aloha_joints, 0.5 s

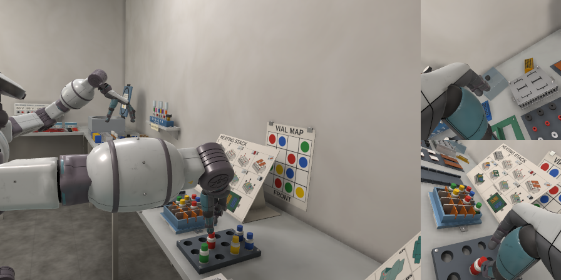R joints -4 98 41 78 132 -63 -54, 701 -656 95, 8 11 -99, 77 63 13, 13, tips 21 35 153, 23 82 155, 8 55 92. L joints 125 62 -53 110 75 -97 41, 715 339 288, 0 0 -100, -100 0 0, 119, tips 22 14 152, 30 -130 154, 6 -130 154. Torso joints 283. Base. Camera 268 -1270 458, 55 82 -16, 84 -55 5
[2.187, 1.088, -0.933, 1.916, 1.311, -1.701, 0.716, 1.00, 0.022, 0.014, 0.152, 0.030, -0.130, 0.154, 0.006, -0.130, 0.154, -0.077, 1.702, 0.709, 1.369, 2.297, -1.102, -0.943, 0.11, 0.021, 0.035, 0.153, 0.023, 0.082, 0.155, 0.008, 0.055, 0.092, 0.283, 0.000, 0.000, 0.000]

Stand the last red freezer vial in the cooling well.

[2.187, 1.087, -0.933, 1.916, 1.311, -1.702, 0.716, 1.00, 0.022, 0.014, 0.152, 0.030, -0.130, 0.154, 0.006, -0.130, 0.154, -0.096, 1.699, 0.698, 1.371, 2.305, -1.079, -0.962, 0.11, 0.021, 0.034, 0.153, 0.023, 0.082, 0.155, 0.009, 0.055, 0.092, 0.283, 0.000, 0.000, 0.000]
